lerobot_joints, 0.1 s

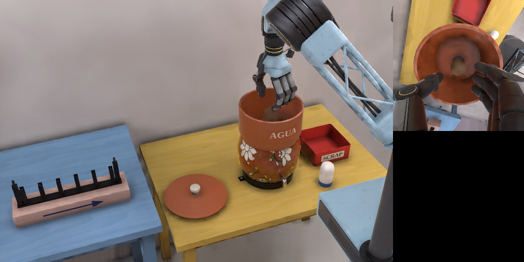R joints -58 43 -63 105 44 61 136, 675 145 350, 0 0 -100, -93 -37 0, 66, tips 0 -46 176, 30 43 178, 0 44 178, -30 43 178. Torso joints 531. Camera -663 785 1286, 78 -21 -59, -29 -96 -5
{"j1.pos": -57.8, "j2.pos": 42.6, "j3.pos": -63.1, "j4.pos": 105.2, "j5.pos": 43.6, "j6.pos": 60.9, "j7.pos": 135.7, "grip.pos": 44, "thumb_x.pos": 0.0, "thumb_y.pos": -45.7, "thumb_z.pos": 175.9, "index_x.pos": 30.3, "index_y.pos": 43.3, "index_z.pos": 178.1, "middle_x.pos": 0.0, "middle_y.pos": 43.8, "middle_z.pos": 178.0, "ring_x.pos": -30.3, "ring_y.pos": 43.2, "ring_z.pos": 177.9, "t1.pos": 530.7}

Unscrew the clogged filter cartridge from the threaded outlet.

{"j1.pos": -56.7, "j2.pos": 44.5, "j3.pos": -61.1, "j4.pos": 106.4, "j5.pos": 46.0, "j6.pos": 58.5, "j7.pos": 133.9, "grip.pos": 43, "thumb_x.pos": 0.0, "thumb_y.pos": -45.3, "thumb_z.pos": 175.9, "index_x.pos": 30.3, "index_y.pos": 42.9, "index_z.pos": 178.1, "middle_x.pos": 0.0, "middle_y.pos": 43.6, "middle_z.pos": 178.7, "ring_x.pos": -30.3, "ring_y.pos": 43.4, "ring_z.pos": 177.9, "t1.pos": 530.6}
